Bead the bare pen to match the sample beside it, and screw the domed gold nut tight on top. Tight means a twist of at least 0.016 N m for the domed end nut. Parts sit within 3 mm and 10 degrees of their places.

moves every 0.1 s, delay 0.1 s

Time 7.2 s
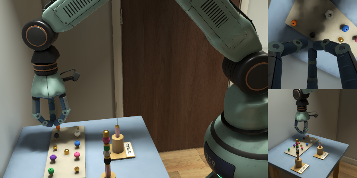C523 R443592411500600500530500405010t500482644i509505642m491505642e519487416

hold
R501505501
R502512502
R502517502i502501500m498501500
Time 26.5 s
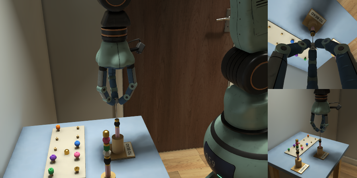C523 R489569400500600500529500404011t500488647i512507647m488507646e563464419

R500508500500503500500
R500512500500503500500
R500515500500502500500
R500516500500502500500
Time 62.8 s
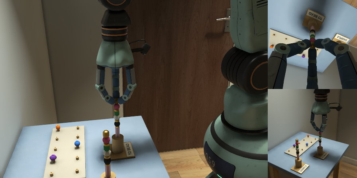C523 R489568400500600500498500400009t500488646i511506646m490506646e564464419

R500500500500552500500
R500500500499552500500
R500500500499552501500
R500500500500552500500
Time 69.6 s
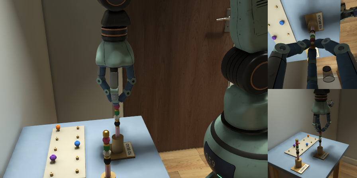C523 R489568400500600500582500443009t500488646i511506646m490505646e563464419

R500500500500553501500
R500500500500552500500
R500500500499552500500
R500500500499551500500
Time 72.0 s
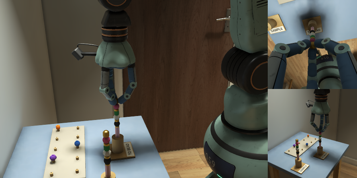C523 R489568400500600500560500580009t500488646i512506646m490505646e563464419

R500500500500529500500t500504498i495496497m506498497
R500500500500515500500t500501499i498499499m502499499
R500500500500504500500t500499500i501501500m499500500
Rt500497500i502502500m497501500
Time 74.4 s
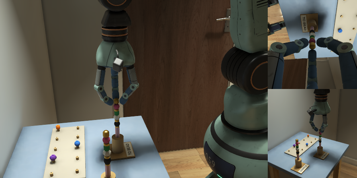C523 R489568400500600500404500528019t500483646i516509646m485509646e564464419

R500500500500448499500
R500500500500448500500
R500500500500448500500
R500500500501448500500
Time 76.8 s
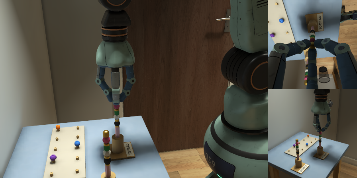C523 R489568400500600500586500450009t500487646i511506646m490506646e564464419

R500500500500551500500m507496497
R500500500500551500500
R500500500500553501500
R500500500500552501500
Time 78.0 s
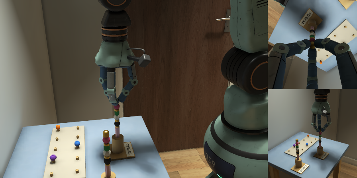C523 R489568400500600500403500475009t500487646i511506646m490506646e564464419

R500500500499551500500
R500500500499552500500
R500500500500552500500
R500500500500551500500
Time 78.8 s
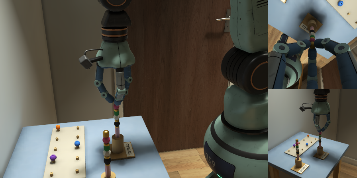C523 R489568400500600500476500597009t500487646i511506646m490506646e563464419

R500500500500552501500
R500500499500552501500i493497497m506495496
R500500500500553500500
R500500500500551500500
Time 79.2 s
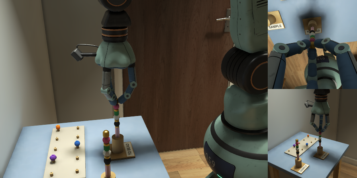C523 R489568400500600500552500585009t500487646i512506646m490505646e564464419

R500500500500542500500
R500500500500529500500t500504498i495498497m505497497
R500500500500515500500t500501499i498499499m502499499
Rt500499500i501501500m499501500
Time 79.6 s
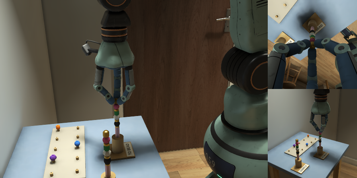C523 R489568400500600500589500545009t500487646i511506646m490505646e563464419

Rt500497500i503502500m497501500
Rt500497500
Ri502501500m498501500
R500500500500498500500m497502500
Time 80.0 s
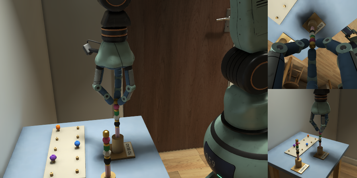C523 R489568400500600500590500544015t500484646i514508646m487506646e563464419

R500500500500489500500
R500500500500478500500t500499501i501501501
R500500500500464500500
R500500500500453500500t500499501
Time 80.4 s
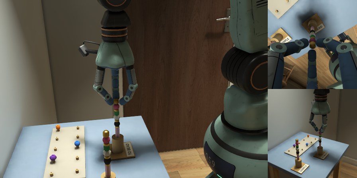C523 R489568400500600500576500565018t500483646i515508646m485508646e563464419

R500500500500450500500m500501500
R500500500500448500500
R500500500500448500500
R500500500501447500500
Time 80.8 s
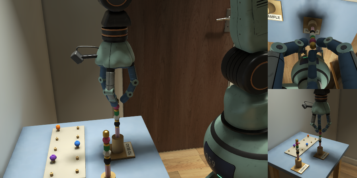C523 R489568400500600500510500599019t500482647i515509647m485509646e564464419

R500500500501448500500
R500500500500449499500
R500500501500449499500
R500500500500447500500
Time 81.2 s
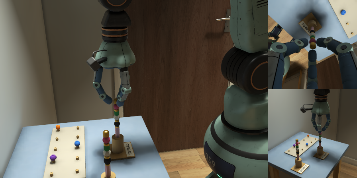C523 R489568400500600500436500577020t500482647i515509647m485509646e563464419

R500500500500448500500
R500500500501447500500
R500500500501448500500
R500500500500448499500
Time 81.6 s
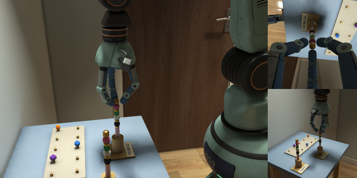C523 R489568400500600500400500508020t500482647i515509647m485509646e564464419

R500500500500449499500
R500500500501448500500
R500500500501447500500
R500500500500448500500
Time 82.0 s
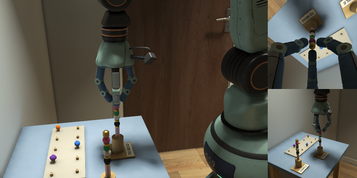C523 R489568400500600500424500435020t500482647i515509647m485509646e564464419

R500500500500449499500
R500500500501448500500
R500500500501448500500
R500500500500448500500
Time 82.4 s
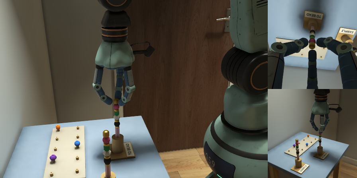C523 R489568400500600500493500400020t500482647i515509647m485509646e564464419

R500500500500448499500
R500500500501447500500
R500500500500448500500
R500500500500450500500t500505500i495497500m503498501
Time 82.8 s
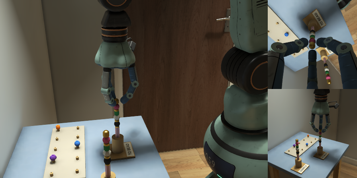C523 R489568400500600500566500425020t500482647i515509647m485509646e564464419

R500500500501459500500
R500500500501471500500t500505500i495497500m504498500
R500499500500484500500t500505500i495497500m505497500
Rt500501500i499499500m505497500
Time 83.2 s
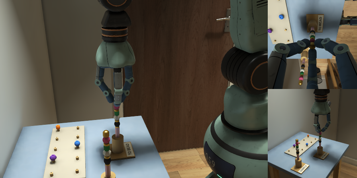C523 R489568400500600500596500471011t500487647i511507647m487507647e564464419

R500500500t500503498i496498497m504498498
Rt500506497i491495495m508496495
Rt500507497i491495495m507496495
Rt500505497i493496496m505497496
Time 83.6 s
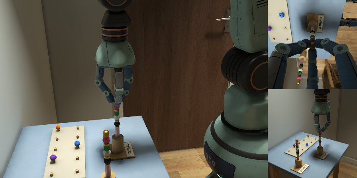C523 R489568400500600500596500472009t500488647i510506647m489507647e564464419

R500500500500508500500
R500500500500520500500m506496497
R500500500500534500500t500505498
R500500500500546500500m507496497
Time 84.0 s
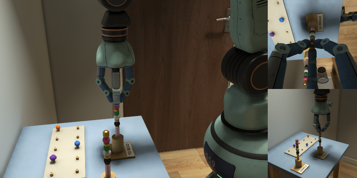C523 R489568400500600500588500453009t500488646i510506646m488507646e564464419

R500500500499552500500t500506498i493496496m508496496
R500500500499554500500t500507497i492495496
R500500500500554500500m508495496
R500500500500555500500
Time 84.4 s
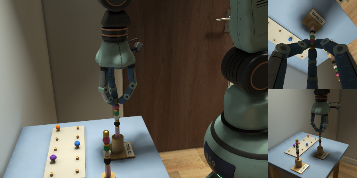C523 R489568400500600500529500404009t500488647i510506647m489507647e563464419

R500500500500555501500m508495495
R500500500500554501500
R500500500499554500500
R499500500499555500500
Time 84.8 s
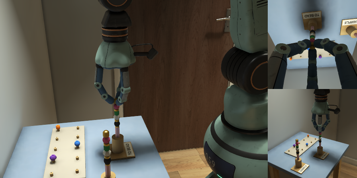C523 R489568400500600500450500414008t500488647i510506647m489507646e564464419

R499500500500556500500
R500500500500555500500
R500500500499554501500
R500500500499555501500
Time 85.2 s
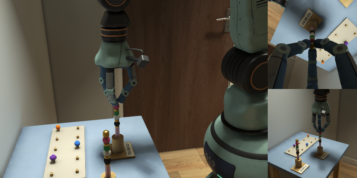C523 R489568400500600500402500479008t500488647i510506647m489507646e563464419

R500500500500555500500
R500500500500554500500
R500500500500553500500
R500500500499555500500
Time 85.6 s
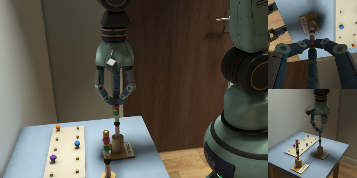C523 R489568400500600500418500558008t500488647i510506647m489507646e563464419

R500500500499555501500
R500500500500554501500
R501500500500548500500
R500500500500538500500
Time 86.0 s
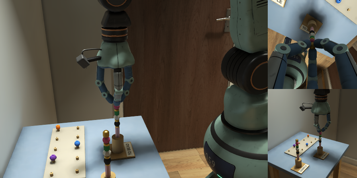C523 R489568400500600500487500599008t500488647i510505647m489507646e563464419

R500500500500533500500i490496495m507494496
R500500500500532500500
R500500500500532500500
R500500500500531500500
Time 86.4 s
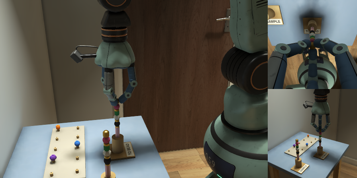C523 R489568400500600500537500593009t500488647i511505647m489507646e563464419

R500500500500531500500
R500500500500531500500i489499495m505491496
R500500500500531501500
R500499499500531501500i489501496m504489496
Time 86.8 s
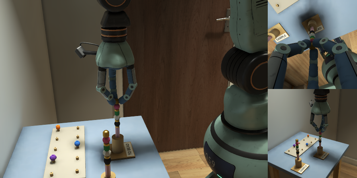C523 R489568400500600500576500565008t500488646i511503646m490509646e563464418

R501499499500522500500
Ri490503497m504488496
R500500500
hold
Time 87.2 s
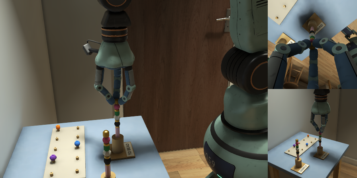C523 R489568400500600500590500544008t500488647i510504646m490509647e563464419

Rt500506497i492499496m506493496
Rt500503498i496500498m502495498
Rt500499500i501500500m499500500
Rt500497500i502501500m497501500
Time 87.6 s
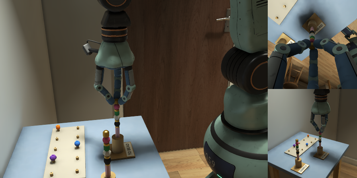C523 R489568400500600500590500544009t500488647i510505647m490509647e563464419

Rt500496500i504502500m496502500
Rt500490500i510506500m490504500
Ri511507499m492502500
Rt500494500i507505500
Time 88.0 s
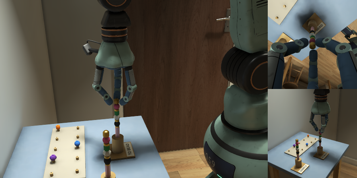C523 R489568400500600500590500544023t500480647i516508647m484512647e563464419

Ri502502500m498500500
hold
hold
R500494500
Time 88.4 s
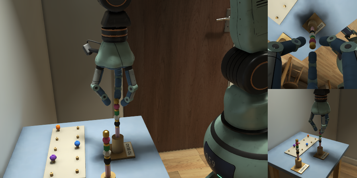C523 R489568400500600500590500544031t500477647i520512646m480512647e563464419

R500486500
R500474500
R500464500
R500464500
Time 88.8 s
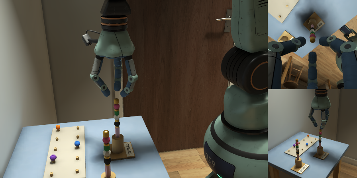C523 R489560400500600500590500544031t500477647i520512646m480512647e566464419

R501472500
R500484500
R500494500
hold
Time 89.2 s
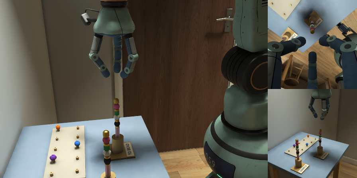C523 R489549400500600500590500545031t500477647i520512646m480512647e570463420

hold
hold
hold
hold
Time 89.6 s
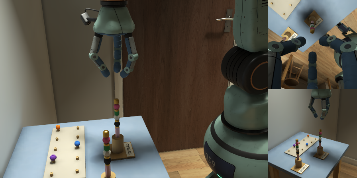C523 R489549400500600500590500545031t500477647i520512646m480512647e570463420

hold
hold
hold
